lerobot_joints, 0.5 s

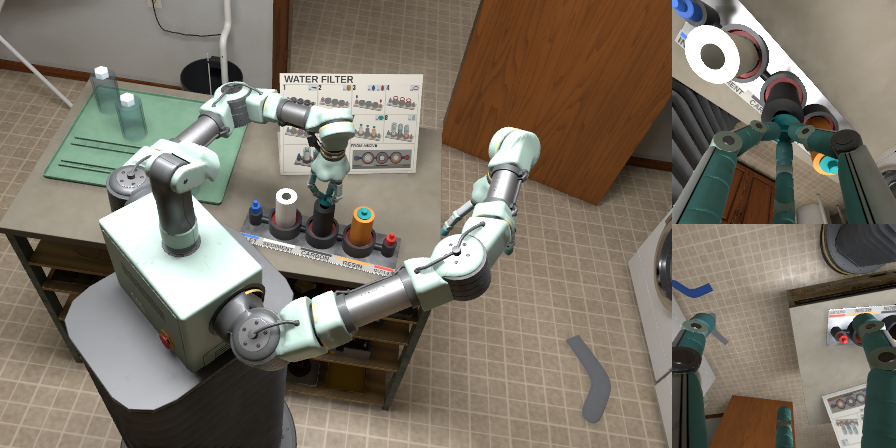R joints 117 31 -108 60 -111 122 74, 599 -285 321, 0 0 -100, 0 100 0, 142, tips 0 -82 147, 71 41 147, -71 41 147. L joints 87 23 -75 100 -138 131 49, 484 79 180, -1 0 -100, 94 34 0, 10, tips 0 14 146, 11 -6 146, -12 -6 146. Torso joints 380. Base. Camera -267 -609 1321, 48 41 -78, 73 -68 9
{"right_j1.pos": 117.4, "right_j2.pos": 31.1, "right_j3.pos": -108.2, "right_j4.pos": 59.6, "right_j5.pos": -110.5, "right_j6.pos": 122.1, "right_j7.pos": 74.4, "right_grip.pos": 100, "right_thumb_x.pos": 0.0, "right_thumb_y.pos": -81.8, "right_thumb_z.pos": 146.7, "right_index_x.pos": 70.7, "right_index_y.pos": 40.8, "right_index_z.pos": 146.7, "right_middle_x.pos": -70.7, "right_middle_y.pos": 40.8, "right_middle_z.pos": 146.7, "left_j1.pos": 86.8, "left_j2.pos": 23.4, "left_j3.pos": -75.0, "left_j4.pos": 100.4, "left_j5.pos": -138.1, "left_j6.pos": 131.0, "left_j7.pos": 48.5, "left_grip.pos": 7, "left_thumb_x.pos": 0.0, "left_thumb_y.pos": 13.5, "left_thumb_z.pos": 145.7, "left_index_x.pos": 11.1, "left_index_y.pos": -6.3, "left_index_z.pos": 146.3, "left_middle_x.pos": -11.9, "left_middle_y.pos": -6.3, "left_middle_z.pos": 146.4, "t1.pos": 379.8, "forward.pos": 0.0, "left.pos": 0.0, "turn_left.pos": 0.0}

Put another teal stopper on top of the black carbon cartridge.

{"right_j1.pos": 117.4, "right_j2.pos": 31.1, "right_j3.pos": -108.2, "right_j4.pos": 59.6, "right_j5.pos": -110.5, "right_j6.pos": 122.1, "right_j7.pos": 74.4, "right_grip.pos": 100, "right_thumb_x.pos": 0.0, "right_thumb_y.pos": -81.8, "right_thumb_z.pos": 146.7, "right_index_x.pos": 70.7, "right_index_y.pos": 40.8, "right_index_z.pos": 146.8, "right_middle_x.pos": -70.7, "right_middle_y.pos": 40.8, "right_middle_z.pos": 146.8, "left_j1.pos": 86.5, "left_j2.pos": 23.5, "left_j3.pos": -75.3, "left_j4.pos": 100.0, "left_j5.pos": -137.7, "left_j6.pos": 131.0, "left_j7.pos": 48.1, "left_grip.pos": 0, "left_thumb_x.pos": 0.0, "left_thumb_y.pos": 6.8, "left_thumb_z.pos": 142.9, "left_index_x.pos": -0.5, "left_index_y.pos": -0.3, "left_index_z.pos": 139.9, "left_middle_x.pos": 0.0, "left_middle_y.pos": -0.4, "left_middle_z.pos": 140.0, "t1.pos": 379.9, "forward.pos": 0.1, "left.pos": 0.0, "turn_left.pos": 0.0}
